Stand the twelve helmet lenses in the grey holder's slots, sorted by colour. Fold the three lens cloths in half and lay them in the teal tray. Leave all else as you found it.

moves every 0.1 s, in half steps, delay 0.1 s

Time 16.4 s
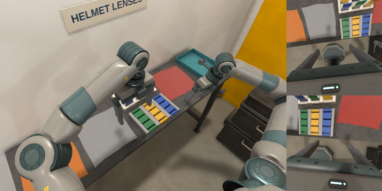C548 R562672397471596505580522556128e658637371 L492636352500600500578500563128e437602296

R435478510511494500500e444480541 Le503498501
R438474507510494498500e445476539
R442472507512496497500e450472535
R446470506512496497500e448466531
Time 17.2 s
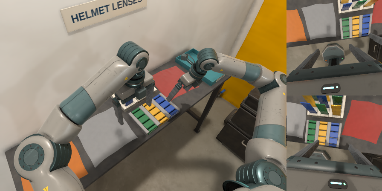C548 R543664401474595516578511562128e640626382 L492636352500600500578500563128e437601295

R470470506511498495500e464462513
R474470505511500495500e470464511
R478472505511500495500e473464507
R481476502509500496500e476468506
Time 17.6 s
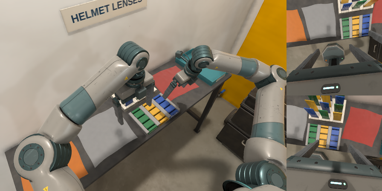C548 R539659402477595522578505562128e635620383 L492636352500600500578500563128e437601295

R484478503509500496500e480472504
R487482501e484478503
R490484502506500499500e487482501
R494488501504500498500
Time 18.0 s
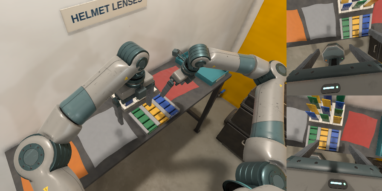C548 R536656403478594525578501562128e633616384 L492636352500600500578500563128e437601295

hold
R498496496502500499500
hold
hold
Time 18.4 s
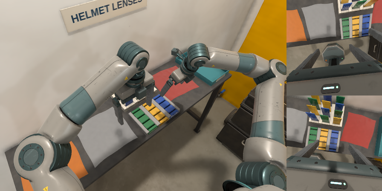C548 R536655403479594527578500562128e632615384 L492636352500600500578500563128e437601295

hold
hold
hold
R499496494
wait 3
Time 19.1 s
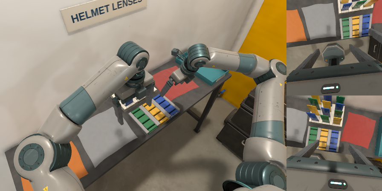C548 R536655402479594527578500562128e632615384 L492636352500600500578500563128e437601295

R492498506500500500495 L491504495
R484500518500500500484 L480510493e485502489
R471504534 L462520488e470496476
R460506550500500500485 L448528485e458488462
R449508563 L433536481e448484448
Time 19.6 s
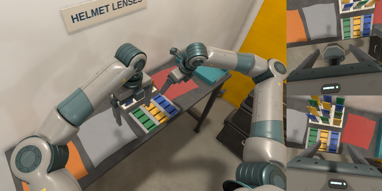C548 R533656406479594526578500563099e628614385 L488639351500600500578500563128e433600292

R440508573502500499485 L423542478e444480441
R436510579 L416546477e447476436
R434512580503500501482 L414548478e448486440
R437516581 L414548476
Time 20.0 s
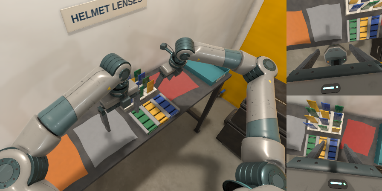C548 R523658419479594526578500563068e617614389 L475646348500600500578500562128e423597281

R440522578 L416548477
R448534566 L423546478
R459546548 L431540482
R476548530 L448530485
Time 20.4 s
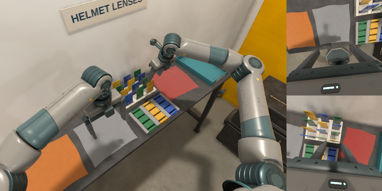C548 R513662431479594526578500563064e607616392 L461654345500600500578500563128e415601274

R487540516 L462520488
R496524506 L479510492
R498510501
hold
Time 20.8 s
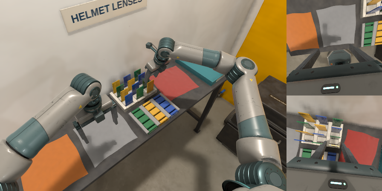C548 R511669435479594527578500563064e606619392 L455658344500600500578500563128e412604271

hold
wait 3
L500496496
hold
hold
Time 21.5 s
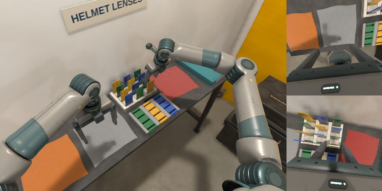C548 R511669435478594527578500563064e606619392 L455658344500600500578500563128e412604271

L500498496
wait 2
R501500497
R501504497
R499508498
R498510496
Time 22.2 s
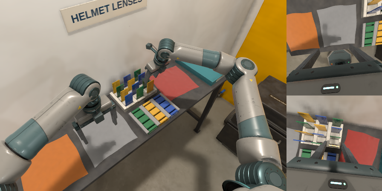C548 R511670435478594527578500563064e606619392 L455658343500600500578500563128e412604271

R498512496
R500512496
R501514497
R501512497500502500500
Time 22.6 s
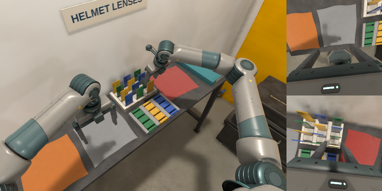C548 R511672435479594527578500563064e607620392 L455658343500600500578500563128e412604271

R499512498
R499512498
R499512498
R501512497
